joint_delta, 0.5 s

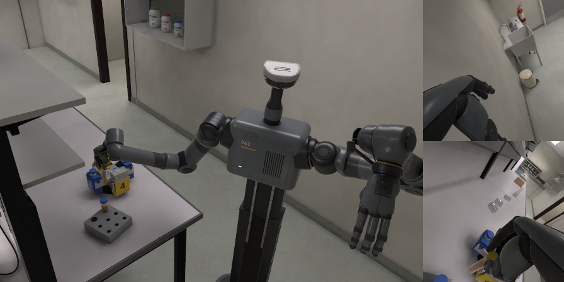R joints -12 26 49 107 -7 -101 60, 196 -712 279, 0 -1 -100, -36 -93 1, 12, tips 17 31 123, 25 59 124, 6 60 124, -14 42 57. L joints 54 93 -8 114 93 -96 39, 504 336 657, 0 0 -100, -100 0 0, 96, tips 17 13 122, 29 -106 123, 6 -107 125, -18 -107 121. Torso joints 915. Base. Camera 1189 210 1238, -79 -31 -53, -40 91 6

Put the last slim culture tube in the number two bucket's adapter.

R464585634321550586471488t501514496i499493498m500493497r500499500 L498501501501500501500500 B500500500
